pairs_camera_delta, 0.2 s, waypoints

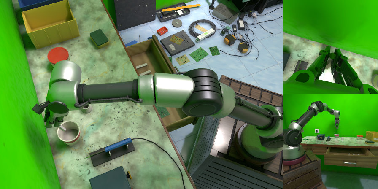R -318 93 925, -40 57 71, -39 -81 43, 14. Camera 1192, 1 -48 -88

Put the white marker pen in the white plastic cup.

position x=+0 y=+14 z=+22 grip=-14
